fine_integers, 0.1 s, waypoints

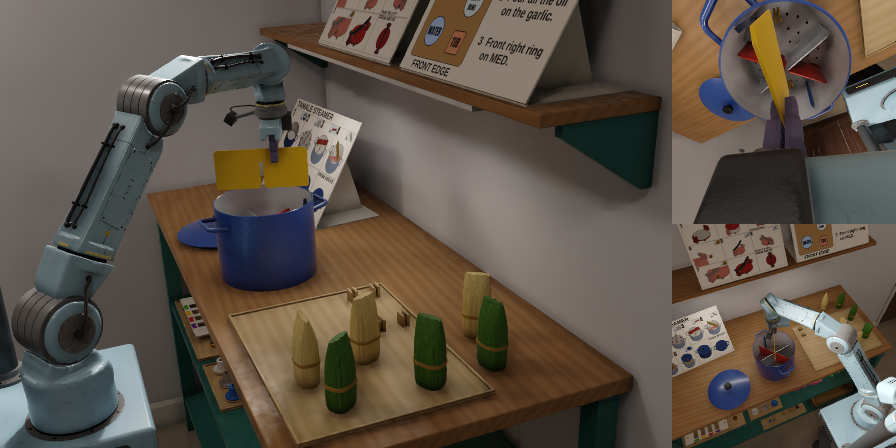R 544 318 276, 0 0 -100, -34 -94 0, 1. Camera 129 -1221 706, 31 88 -35, 93 -35 -5
54376,31816,27569,-30910,5406,46,134

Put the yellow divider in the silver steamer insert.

54091,32419,27007,-30854,5459,117,4
